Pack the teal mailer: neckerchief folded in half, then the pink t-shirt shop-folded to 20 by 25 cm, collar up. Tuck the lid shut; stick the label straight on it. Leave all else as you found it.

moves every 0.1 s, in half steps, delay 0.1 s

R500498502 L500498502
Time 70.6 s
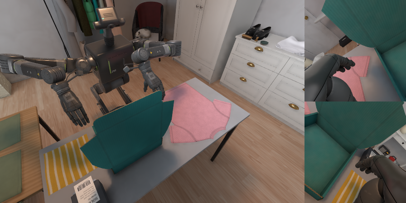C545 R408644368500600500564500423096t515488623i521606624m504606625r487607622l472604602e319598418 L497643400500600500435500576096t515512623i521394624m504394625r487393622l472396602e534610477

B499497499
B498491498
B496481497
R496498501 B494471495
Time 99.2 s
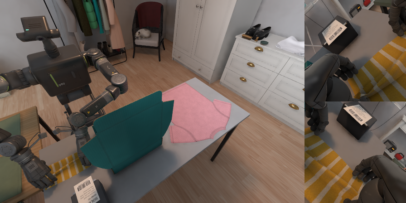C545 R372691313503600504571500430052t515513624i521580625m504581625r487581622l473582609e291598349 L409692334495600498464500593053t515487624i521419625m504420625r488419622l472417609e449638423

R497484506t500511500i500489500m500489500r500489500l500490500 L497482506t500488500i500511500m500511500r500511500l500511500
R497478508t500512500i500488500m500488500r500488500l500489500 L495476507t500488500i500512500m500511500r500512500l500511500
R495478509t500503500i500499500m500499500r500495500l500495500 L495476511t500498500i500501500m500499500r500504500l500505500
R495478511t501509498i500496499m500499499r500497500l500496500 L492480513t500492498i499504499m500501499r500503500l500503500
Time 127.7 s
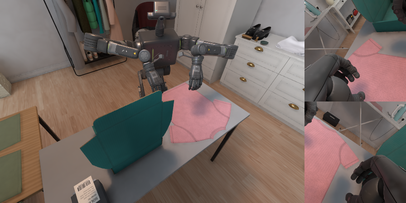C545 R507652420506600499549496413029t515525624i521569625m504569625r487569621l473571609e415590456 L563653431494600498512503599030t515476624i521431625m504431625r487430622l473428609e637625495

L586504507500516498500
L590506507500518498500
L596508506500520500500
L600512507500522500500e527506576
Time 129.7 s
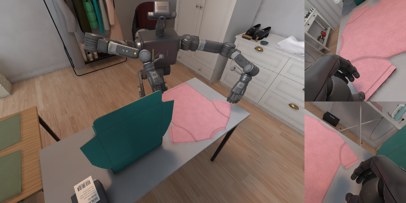C545 R507652420506600499549497413029t515525624i521569625m504569625r487569621l473571609e415590456 L635684432494600500566504575030t515476624i521431625m504431625r487430622l473428609e648637524

hold
hold
hold
R494496499
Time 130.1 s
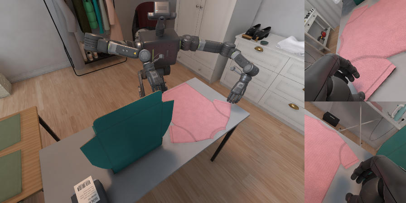C545 R507652420506600499549496413029t515525624i521569625m504569625r487569621l473571609e415590456 L635684432495600499566504575030t515476624i521431625m504431625r487430622l473428609e648637524

R491494495498502498500 L498498500
R485488490497506496500e488492513
R479484487495508493500e484490518
R474478485493508491500e477492525
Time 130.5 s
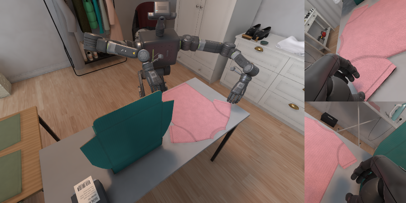C545 R505650418509600497546494411029t515525624i521569625m504569625r487569621l473571609e413589458 L635684432495600499566504575030t515476624i521431625m504431625r487430622l473428609e648636524

R468476484493510489500e470496528
R462470479492510487500e465496536
R458466479492512485500e460496541
R454466480490514481500e460504543
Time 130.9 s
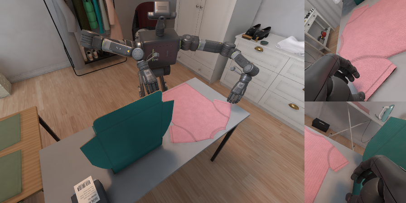C545 R499645413517598491539485409029t515525624i521569625m504569625r487569621l473571609e406588465 L635684432495600499566504575030t515476624i521431625m504431625r487430622l473428609e648636524

R452460480491514479500e456506549
R450458482489514476500e453510553
R449456486489512474500e453518554
R445460489490514470500e451528556
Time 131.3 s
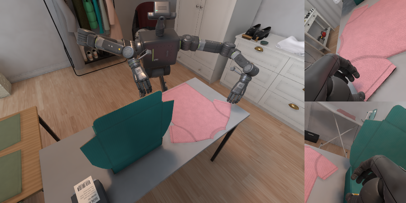C545 R490637409531593482527473407029t515525624i521569625m504569625r487569621l473571609e397590475 L635684432495600499566504575030t515476624i521431625m504431625r487430622l473428609e648636524

R435468488494516471500e446540558
R423484488500518472500e445558555
R421498490504518472500e449574550
R430510495508516471500e454586545
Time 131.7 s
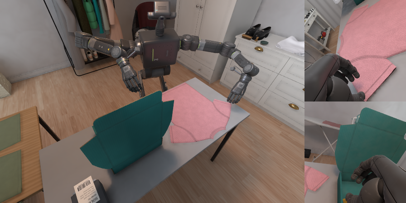C545 R476633406547585476510468406029t515525624i521569625m504569625r487569621l473571609e386601487 L635684432495600499566504575030t515476624i521431625m504431625r487430622l473428609e648636524

R448518499508512469500e463598534
R467524502508506467500e473606523
R486530502510500471500e485610506
R504532502509494477500e499614490
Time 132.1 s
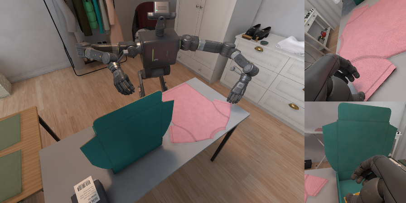C545 R470637406563574478498473404029t515525624i521569625m504569625r487569621l473571609e380623491 L635683432495600499566504575030t515476624i521431625m504431625r487430622l473428609e648636524

R524536503508488483500e511612475
R551534509506480485500e528610457
R577522514503472488500e540598443
R598520523503464490500e551594430
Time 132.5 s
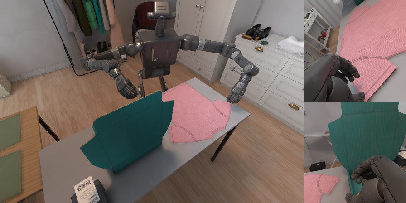C545 R479644408573567491508478403029t515525624i521569625m504569625r487569621l473571609e385645484 L635684432495600499566504575030t515476624i521431625m504431625r487430622l473428609e648636524

R615506531499458494500e562576421
R630498543495454495500e576560413
R640488556490450499500e584542408
R641482568488446502500e591526405
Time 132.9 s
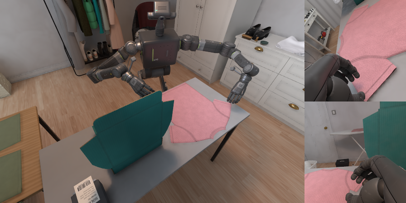C545 R504645416575565512537475411029t515525624i521569625m504569625r487569621l473571609e399657467 L635684432495600500566504575030t515476624i521431625m504431625r487430622l473428609e648636524

R637478580483444508500e597508405
R630478589478444511500e600490410
R620480600474444513500e601474416
R610484605472444515500e600462424
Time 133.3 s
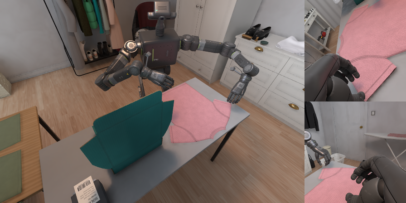C545 R531641434561574530570468436029t515525624i521569625m504569625r487569621l473571609e419656449 L635684432495600499566504575030t515476624i521431625m504431625r487430622l473428609e648636524

R595490607471446519500e601452432
R579494605469448520500e598444442
R566504603467450520500e593440453
R550510595467454520500e585438464
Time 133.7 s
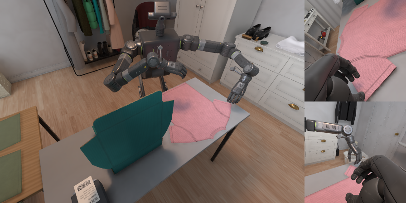C545 R547641455538587531591470473029t515525624i521569625m504569625r487569621l473571609e439646437 L635684432495600500566504575030t515476624i521431625m504431625r487430622l473428609e648636524

R539516588469458522500e582436474
R531520576469464520500e575436481
R522522565471468521500e566440486
R515522556473470519500e562444492
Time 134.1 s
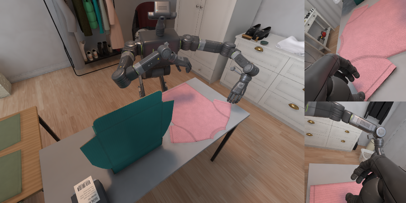C545 R554646470517597518598482504029t515525624i521569625m504569625r487569621l473571609e454633432 L635684432495600500566504575030t515476624i521431625m504431625r487430622l473428609e648636524

R508520545476474517500e555448499
R503520539478478515500e546454502
R500518530482482514500e538464503
R499516522487486510500e528476502
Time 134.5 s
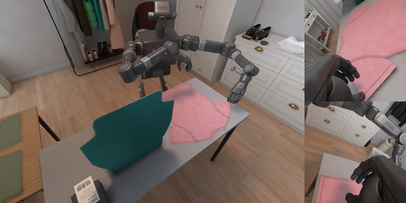C545 R555650478504600505598495522029t515525624i521569625m504569625r487569621l473571609e463623432 L635684432495600499566504575030t515476624i521431625m504431625r487430622l473428609e648636524

R500510516491490507500e522480503
R499506510494494503500
hold
hold
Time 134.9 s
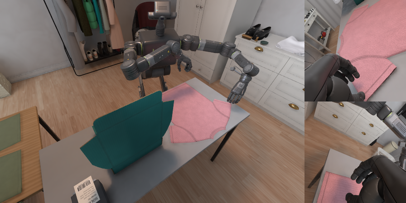C545 R555652479500600500596500527029t515525624i521569625m504569625r487569621l473571609e466621433 L635684432495600499566504575030t515476624i521431625m504431625r487430622l473428609e648636524

hold
hold
hold
R494498501
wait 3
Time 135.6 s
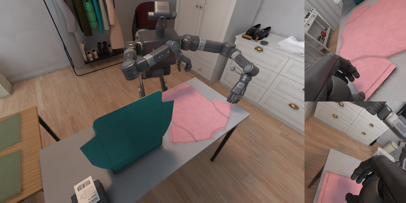C545 R554652479500600500596500526029t515525624i521569625m504569625r487569621l473571609e465621433 L635684432495600499566504575030t515476624i521431625m504431625r487430622l473428609e648636524

R507508511500498502500t500499500m500501500r500501500l500501500 L498498502
R518518520500496502500 L498500502
R528530530500492500500 L498504502
R534536535500490500500 L498506500
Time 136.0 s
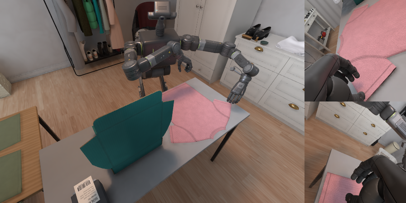C545 R558656482500600500596500529030t515524624i521569625m504570625r487569621l473572609e470622433 L635684432495600499566504575030t515476624i521431625m504431625r487430622l473428609e648636524

R534546537502488500500 L496506499
R532554534502488500500 L496506499
R526560530502488500500 L496506501
R519564525500488500500 L496508499
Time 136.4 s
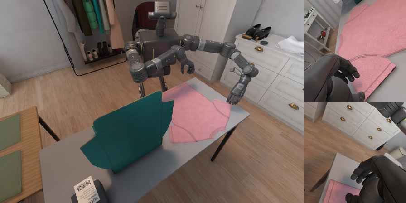C545 R565667489498600501593501537030t515524624i521569625m504570625r487570621l473572609e479629434 L635686431495600499566504575030t515476624i521431625m504431625r487430622l473428609e648637524

R514566520502492500500 L496508499
R508568515 L496508499
R505566511502496498500 L496504501
R501562508e503534504 L496504501
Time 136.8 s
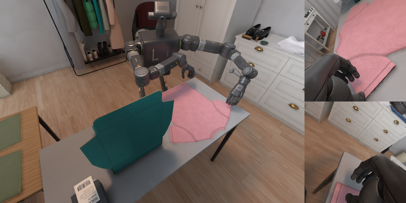C545 R567680492498600502591501541030t515524624i521569625m504570625r487570621l473572609e482638436 L635688431495600500566504575030t515476624i521431625m504431625r487430622l473428609e648638524

R499552506500498500500 L498502500
R499542504500498500500 L498502500
R500524502
R498506502
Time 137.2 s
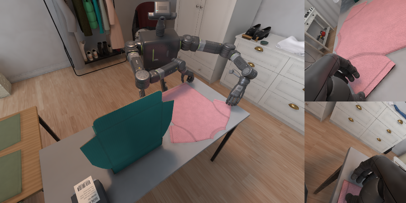C545 R567689493498600503590500543030t515524624i521569625m504570625r487570621l473572609e482642436 L635689431495600499566504575030t515476624i521431625m504431625r487430622l473428609e648638524

hold
L498498502
R498498502
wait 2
L496496501
hold
